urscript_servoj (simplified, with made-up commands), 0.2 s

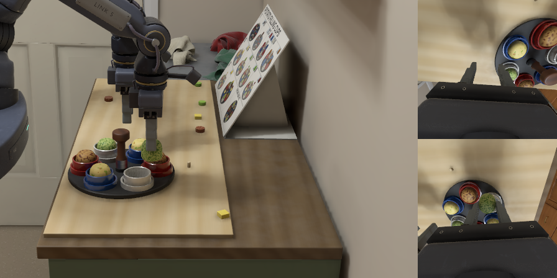R joints -10 33 -10 94 -18 56 13, 495 -214 119, 0 0 -100, -1 -100 0, 39. L joints -27 44 6 95 -26 55 50, 434 -14 101, 0 0 -100, -1 -100 0, 49. Torso joints 528. Base. Camera 531 -1518 682, 6 92 -39, 100 -5 3
right: servoj([-0.1823, 0.5693, -0.1749, 1.6362, -0.3132, 0.9724, 0.2243])
right: rq_move(165)
left: servoj([-0.4791, 0.7690, 0.1091, 1.6625, -0.4537, 0.9619, 0.8662])
left: rq_move(140)
set_torso([0.528])
set_base([0.000, 0.000, 0.0000])

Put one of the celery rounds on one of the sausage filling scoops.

right: servoj([-0.1740, 0.5184, -0.1866, 1.7367, -0.3274, 0.9231, 0.2236])
right: rq_move(169)
left: servoj([-0.3649, 0.7435, 0.1041, 1.6374, -0.4703, 0.9790, 0.7474])
set_torso([0.529])
set_base([0.000, 0.000, -0.0002])
